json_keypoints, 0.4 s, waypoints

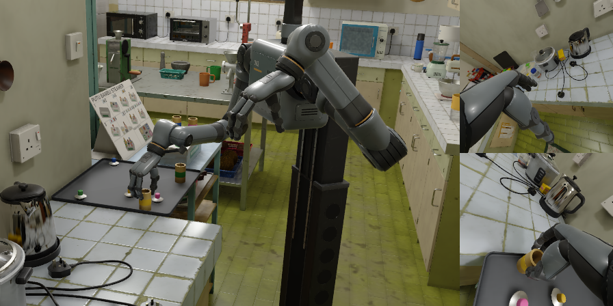R 489 -113 65, 1 1 -100, 91 43 1, 35, tips 16 17 124, 25 69 125, 6 70 125, -13 40 66. L 382 471 457, 0 0 -100, -100 0 0, 96, tips 17 13 122, 29 -106 123, 6 -107 125, -18 -107 121. Base. Camera 879 1476 791, -38 -87 -33, -92 38 5
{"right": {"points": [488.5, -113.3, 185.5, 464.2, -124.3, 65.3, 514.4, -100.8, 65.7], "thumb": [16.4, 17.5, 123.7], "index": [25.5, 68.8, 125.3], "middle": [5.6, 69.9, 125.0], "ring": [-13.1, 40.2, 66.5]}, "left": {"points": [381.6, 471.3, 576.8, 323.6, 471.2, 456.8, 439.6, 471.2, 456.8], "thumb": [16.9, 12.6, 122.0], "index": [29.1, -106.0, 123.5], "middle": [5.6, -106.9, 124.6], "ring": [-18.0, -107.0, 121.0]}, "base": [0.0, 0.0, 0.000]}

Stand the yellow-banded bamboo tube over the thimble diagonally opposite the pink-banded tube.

{"right": {"points": [494.6, -122.8, 195.5, 478.2, -130.0, 75.4, 512.6, -114.1, 75.7], "thumb": [18.1, 37.9, 119.5], "index": [24.6, 60.4, 122.5], "middle": [5.6, 62.9, 122.2], "ring": [-13.1, 40.2, 62.7]}, "left": {"points": [381.5, 471.1, 576.9, 323.5, 471.1, 456.9, 439.5, 471.1, 456.9]}}
